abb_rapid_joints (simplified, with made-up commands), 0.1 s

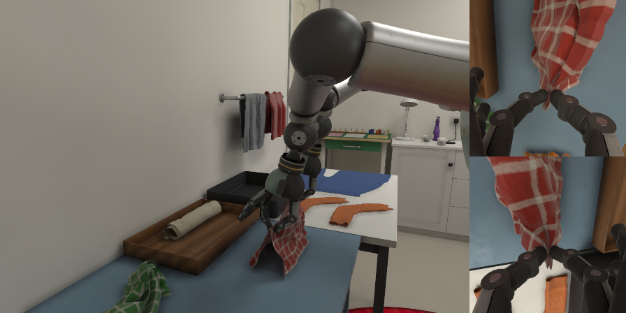R joints 104 26 -109 108 -71 -7 168, 546 -99 127, 25 1 -97, 97 5 25, 0, tips 0 -10 146, 23 78 145, 0 8 148, -23 84 143. L joints 106 32 -111 113 -71 -8 172, 536 141 128, 26 1 -97, -97 -5 -26, 0, tips 0 11 146, 23 -78 145, 0 -7 148, -23 -77 145. Torso joints 698. Camera 283 869 448, 43 -88 -19, -90 -44 0
T_ROB_R: MoveAbsJ [104.0,26.3,-109.5,108.1,-70.7,-6.6,167.8], v10, fine, tool0;
T_ROB_R: g_MoveTo 0.0;
T_ROB_R: Set_thumb [0.0,-9.6,145.9];
T_ROB_R: Set_index [23.0,77.6,145.1];
T_ROB_R: Set_middle [0.0,8.2,147.8];
T_ROB_R: Set_ring [-23.0,84.0,143.1];
T_ROB_L: MoveAbsJ [105.6,32.2,-111.3,112.8,-70.9,-7.6,172.2], v10, fine, tool0;
T_ROB_L: g_MoveTo 0.0;
T_ROB_L: Set_thumb [0.0,10.9,145.9];
T_ROB_L: Set_index [23.0,-78.0,144.8];
T_ROB_L: Set_middle [0.0,-6.6,147.9];
T_ROB_L: Set_ring [-23.0,-77.4,145.1];
Set_torso [697.8];

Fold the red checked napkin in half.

T_ROB_R: MoveAbsJ [104.0,27.4,-106.1,112.4,-74.0,-14.9,172.4], v200, fine, tool0;
T_ROB_R: Set_thumb [0.0,4.1,139.2];
T_ROB_R: Set_index [23.0,78.1,145.3];
T_ROB_R: Set_middle [0.0,-11.7,137.5];
T_ROB_R: Set_ring [-23.0,88.8,139.4];
T_ROB_L: MoveAbsJ [106.2,33.9,-108.8,116.2,-72.5,-15.1,172.3], v200, fine, tool0;
T_ROB_L: Set_thumb [0.0,-2.6,140.1];
T_ROB_L: Set_index [23.0,-78.5,144.5];
T_ROB_L: Set_middle [0.0,13.1,138.0];
T_ROB_L: Set_ring [-23.0,-77.5,145.1];
Set_torso [696.3];
